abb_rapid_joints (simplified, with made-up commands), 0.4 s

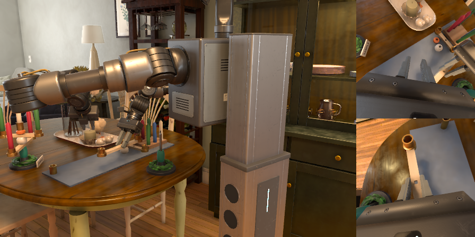R joints 69 -10 -83 63 -59 4 -135, 458 216 97, -22 61 -76, 93 35 1, 23. L joints 60 70 -63 124 -54 -21 -79, 519 336 185, 56 -32 -77, -49 -87 0, 28. Torso joints 704. Base. Camera -740 749 525, 79 -56 -23, -58 -82 0
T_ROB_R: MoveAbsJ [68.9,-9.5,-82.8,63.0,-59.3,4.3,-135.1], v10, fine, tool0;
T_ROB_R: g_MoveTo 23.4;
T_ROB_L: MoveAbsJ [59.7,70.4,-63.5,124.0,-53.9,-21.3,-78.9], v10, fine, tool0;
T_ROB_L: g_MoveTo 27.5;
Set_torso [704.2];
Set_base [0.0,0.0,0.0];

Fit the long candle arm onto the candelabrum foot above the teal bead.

T_ROB_R: MoveAbsJ [67.7,0.1,-74.2,93.5,-66.5,-8.6,-113.0], v400, fine, tool0;
T_ROB_R: g_MoveTo 13.4;
T_ROB_L: MoveAbsJ [59.8,70.4,-63.5,124.1,-54.0,-21.3,-78.9], v10, fine, tool0;
